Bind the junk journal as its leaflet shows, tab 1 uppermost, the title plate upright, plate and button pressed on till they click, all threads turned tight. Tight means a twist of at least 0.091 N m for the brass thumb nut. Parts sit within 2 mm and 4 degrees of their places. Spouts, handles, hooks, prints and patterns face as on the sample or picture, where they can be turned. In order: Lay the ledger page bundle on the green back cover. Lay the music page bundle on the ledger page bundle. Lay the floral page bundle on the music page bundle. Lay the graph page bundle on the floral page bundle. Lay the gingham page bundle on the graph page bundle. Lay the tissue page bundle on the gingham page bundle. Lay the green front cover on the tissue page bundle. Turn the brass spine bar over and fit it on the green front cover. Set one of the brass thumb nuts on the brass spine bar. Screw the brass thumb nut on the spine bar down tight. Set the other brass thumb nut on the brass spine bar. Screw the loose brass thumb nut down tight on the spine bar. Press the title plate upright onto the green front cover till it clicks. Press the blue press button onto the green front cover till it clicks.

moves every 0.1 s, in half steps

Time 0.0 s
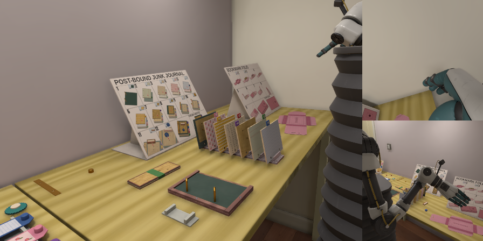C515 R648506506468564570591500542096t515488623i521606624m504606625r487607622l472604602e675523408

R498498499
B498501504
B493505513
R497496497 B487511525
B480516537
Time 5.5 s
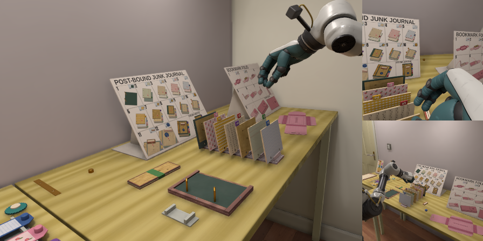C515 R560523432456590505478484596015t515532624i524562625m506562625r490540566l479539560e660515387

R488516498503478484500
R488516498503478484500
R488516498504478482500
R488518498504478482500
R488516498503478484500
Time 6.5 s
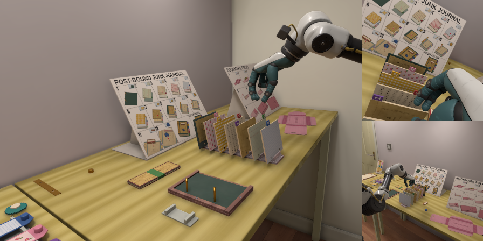C515 R556533432483598498439491579015t515532624i524562625m506562625r490540566l479539560e651516389

R487516495503478484500
R489518496503478484500
R489520496505478485500
R490520499505478485500
R491520497502482488500
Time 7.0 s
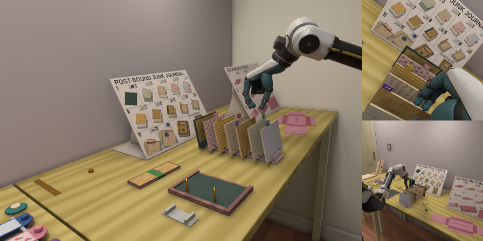C515 R554539432497600499425498566015t515532624i524562625m506562625r490540566l479539560e645517387

R492518497501488492500
R497518497502494494500
R499514497
R501508498
hold
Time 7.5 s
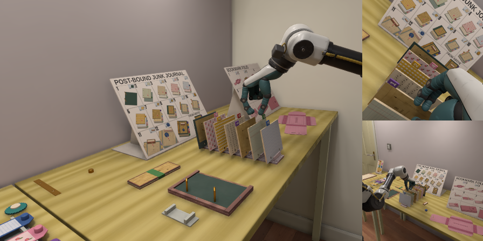C515 R553543432500600500422500562015t515532624i524562625m506562625r490540567l479539560e642518385

hold
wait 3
R499494496
hold
hold
hold
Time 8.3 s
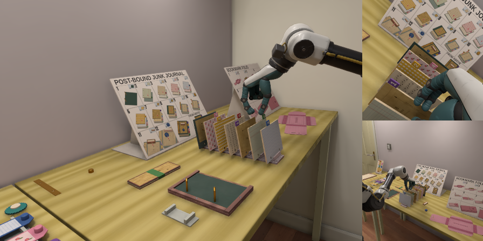C515 R553543431500600500422500563015t515532624i524562625m506562625r490540566l479539560e642518385

R506514496500498500500
R508532494
R508538496
R503532497
R501528498
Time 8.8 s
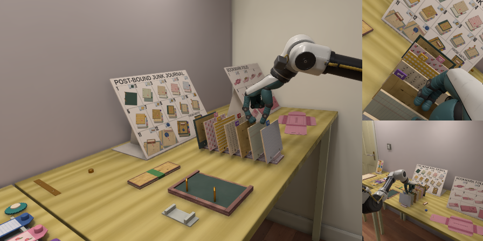C515 R554550431500600500421500562015t515532624i524562625m506562625r490540567l479539560e644519383

R501524498
R501514498
hold
R499498497
hold
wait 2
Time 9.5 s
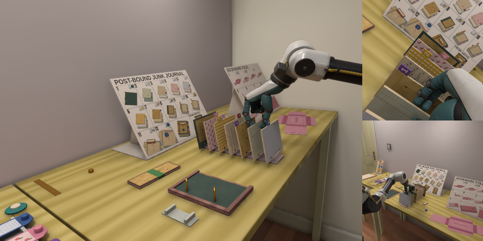C515 R554553431500600500421500562015t515532624i524562625m506562625r490540566l479539560e644520382

Rt500506500i500495500m500496500
hold
Rt500506500i500495500m500495500
Rt500505500i500495500m500495500
Rt500505500i500495500m500495500
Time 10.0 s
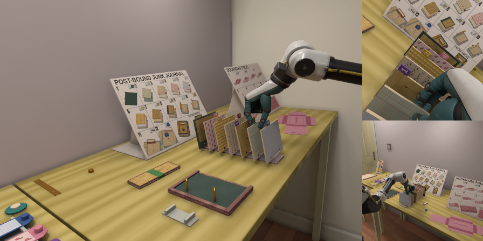C515 R554553431500600500421500562002t515538625i524555626m506556625r490540567l479539560e644520382

Rt500500499i500494500m500495500
Rt501510496i499496498m500497498r500500499
Rt503528487i497488494m499490493r500500497l500500498
Rt506543476i495482490m499484489l500500497
Rt507545472i495479489m499481488r500500497
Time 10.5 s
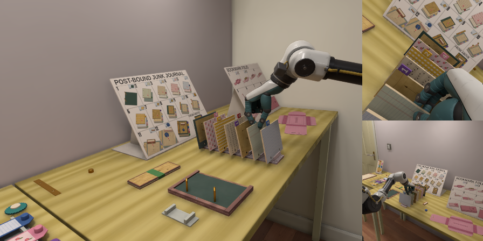C515 R554553431500600500421500562000t515540624i524553625m505553624r490540564l479539558e644520382

Rt507543473r500500497l501500497
R498498499i495478488r500500497
Rr500500497l501501498
Rr500500497l500500498
hold
Rr500501497l500500498
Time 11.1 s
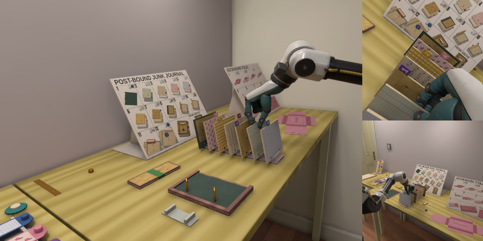C515 R554553431500600500421500562000t514541624i523553625m505554624r490540559l479539553e644520382

R498496499
R496482501
R492466499r500501499l500501499
R478454484
R464454462
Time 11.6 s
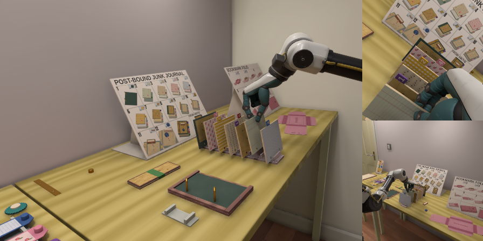C515 R552547429500600500421500562000t514541624i523553625m505554624r490541557l478541552e642519382

R445454439r499501499l500501499
R436454423
R430454415
R432456415498502499500
R434460420494508500500
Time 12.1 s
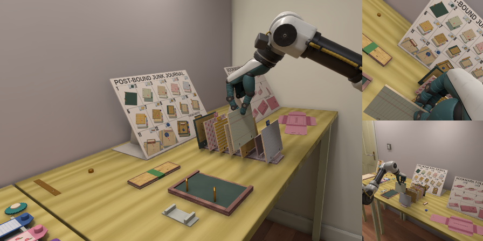C515 R535537410500600499422501563000t514541624i523553625m505554624r490542556l478542551e620522363

R442466427490514499500
R457478445484522499500
R472486465478530497500
R486494480475532498500
R492498487475532498500
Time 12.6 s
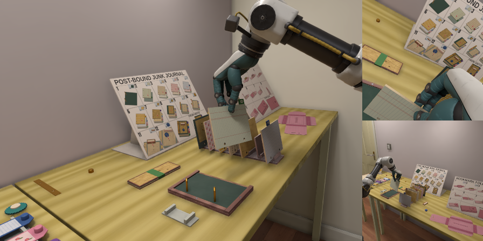C515 R527533399500598482438514577000t514541624i523553625m505554624r490542556l478542551e605517353

R493502489475532498500
R495502490476532496500
R497504490478532497500
R496504492478532497500
R496506492475532498500
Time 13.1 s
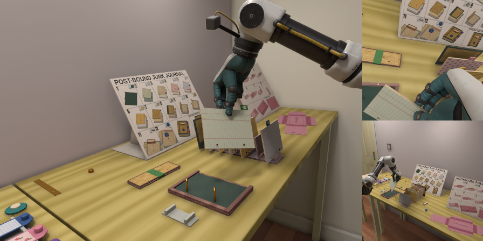C515 R525535397494593463462532587000t514541624i523553625m505554624r490542556l478542551e601514356

R498510493475532498500
R498514493476532496500t507541474r500501500
R498514495478532497500
R498516495477532499500
R499520496475532498500
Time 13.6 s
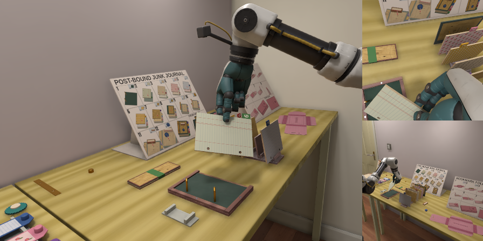C515 R524539395483583447488552585000t514541624i523553625m505554624r490543556l478542551e600513360

R499522496476532496500
R499524496476532496500
R499528496477532499500
R501528498477532499500
R501530498475532498500
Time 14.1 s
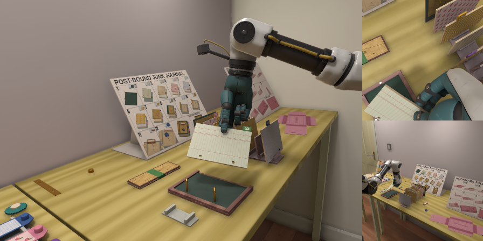C515 R523546394469572437512568572000t514541624i523553625m505554624r490543556l478542551e602514365

R499530497476532496500
R499532496476532496500
R499530496477532499500
R501528496479530499500
R501526498480526497500
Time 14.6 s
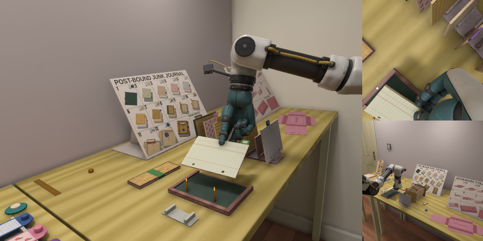C515 R522554394453559435531580551000t514541624i523553625m505554624r490543556l478542551e605514369

R501516496486518497500
R501508498494510500500
hold
R501498498500502500500
hold
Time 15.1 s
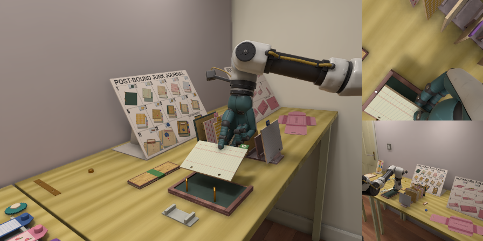C515 R521556394449556435535583544000t514541624i523553625m505554624r490543556l478542551e606514370

hold
R499504489491500508500
R496512480485500514500
R496516475479502518500
R495516477479502518500
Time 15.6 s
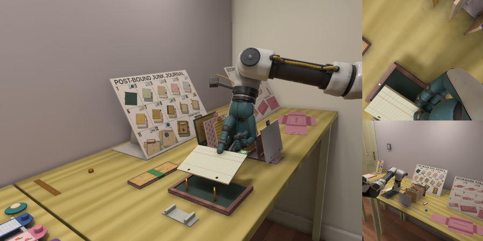C515 R520559390443544430527590534000t514541624i523553625m505554624r490543556l478542551e609516371

R496520482482500515500
R496522488488500511500t506541474i495477487
R498518493494500506500
R501514496
R501512498
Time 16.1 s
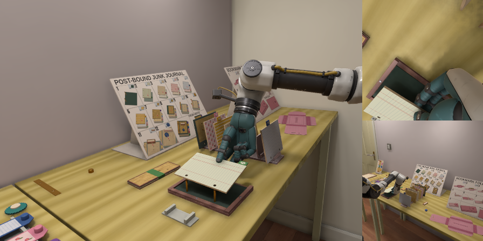C515 R519564388441534427521594527000t514541624i523553625m505554624r490543556l478542551e612516372

R501512498
R501514498
R503516499
R501516498
R501512498
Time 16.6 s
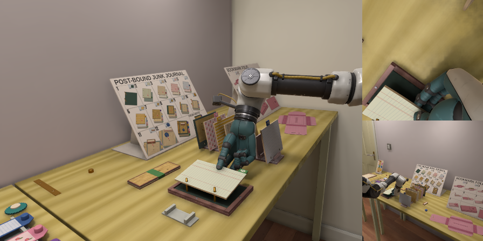C515 R519568388441534427521594527000t514541624i523553625m505554624r490543556l478542551e611516372

R501506496
hold
hold
hold
R501496498503500497500t504533483i496483492m500485492
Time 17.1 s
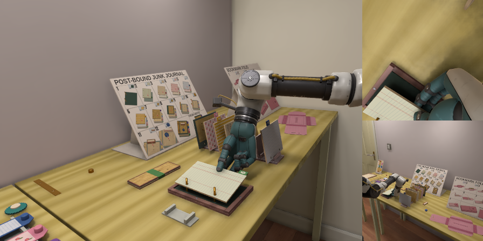C515 R519569388441535427521594527000t514541624i523553625m505554624r490543556l478542551e611516372

R500494500508500494500t501512496i499494498m500495498
R498494499511500493500t500499500i500501500m501501500
R499492497511498491500t501497500i501503500m501503500
R499492497512498489500t500496500i500505500m500505500
R498494499513498487500t501493500i500507500m500507500r500500503l500499504
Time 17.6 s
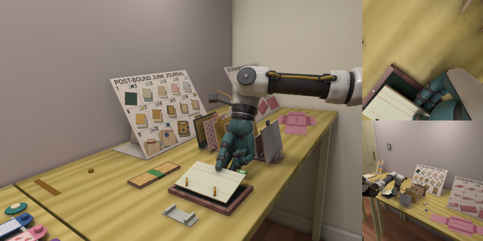C515 R519569389445546430528589536006t514537624i524557625m505558625r490543556l478542551e608516369

R504494506515500486500m501505500r500499504l500499503
R511488510520500484500i500503500r500498507l501498506
R508466507525500481500t500499500l501499503
R502444501528498480500r500501503l500500503
R499430502529492484500r500500502l500500502
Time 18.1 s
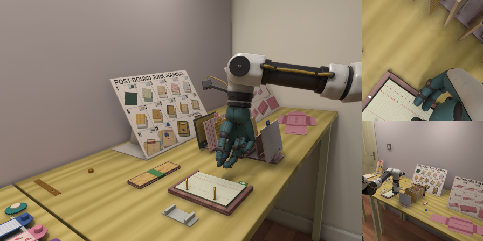C515 R521562391454566441540575553015t515532624i524562625m506562625r490542563l478540557e603514364

R502432507527482488500r500500502
R505442516525474494500
R507454523522470499500r500499501l501500501
R508462526521468501500r500499501
R508466526520466503500
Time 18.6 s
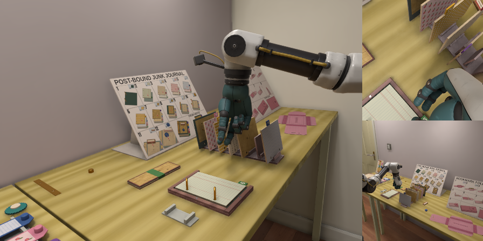C515 R522551396468578447529562573015t515532624i524562625m506562625r490540566l479539559e599512362

R508466526518466502500
R508468526518466502500
R510468527520466503500
R511470529520466503500
R512474532520468503500
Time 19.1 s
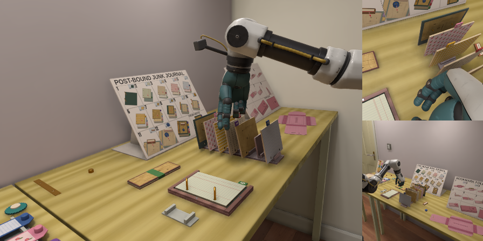C515 R525544405483587454501547588015t515532624i524562625m506562625r490540566l479539559e600512364

R512476532518468502500
R512478532518466502500
R513480536520466503500
R516484539520466503500
R518486540520466503500
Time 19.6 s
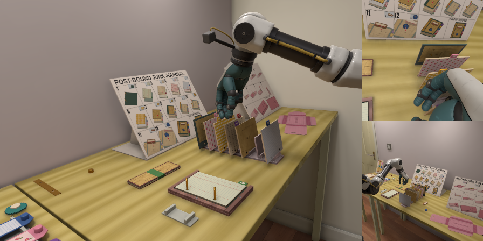C515 R529540415493594466473531591015t515532624i524562625m506562625r490540566l479539559e604513369

R519490543518468502500
R519494544518468502500
R519496549520466503500
R521500550520466503500
R523498550520466503500
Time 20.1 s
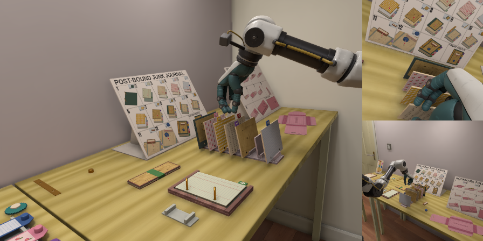C515 R533540427499598479449517584015t515532624i524562625m506562625r490540566l479539559e611514377

R523500550518468502500
R522502548518468502500
R523506544518468504500
R520514534518470504500
R518518523516474503500
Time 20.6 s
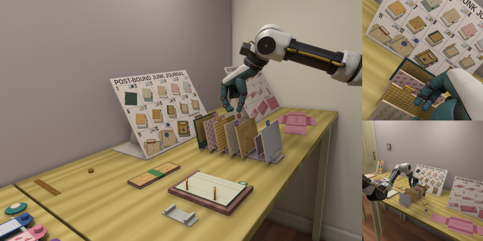C515 R539542440500600496425503566015t515532624i524562625m506562625r490540566l479539559e622514386

R511514512510484501500
R507506504506492500500
hold
hold
hold
R501510496499500502500
